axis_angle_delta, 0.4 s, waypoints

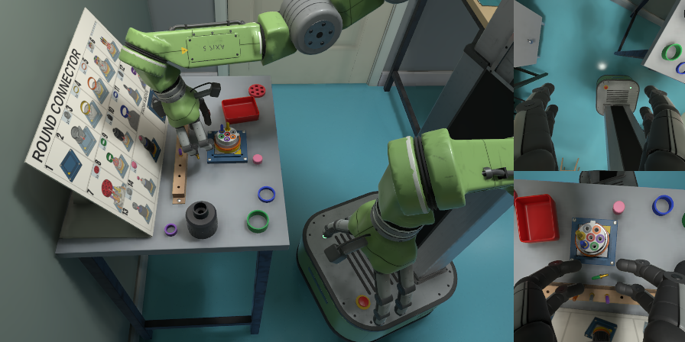R 521 -233 62, -32 8 -94, 25 97 0, 44, tips 18 -30 131, 18 30 131, -18 30 131, -18 -30 131. L 404 201 176, 0 0 -100, 0 -100 0, 126, tips 18 74 147, 18 -74 147, -18 -74 147, -18 74 147. Base. Camera 667 343 749, -26 -52 -81, -92 40 4

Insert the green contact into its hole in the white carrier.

right position: 0.1 0.2 -5.6; rotation: 0.22 0.62 -0.75 7.1; gripper: 4.4; thumb: 0.0 0.1 0.0; index: 0.0 0.0 0.0; middle: 0.0 0.0 0.0
left position: 0.0 0.0 0.0; rotation: -0.41 0.88 0.23 0.1
base: 0.0 0.0 0.0
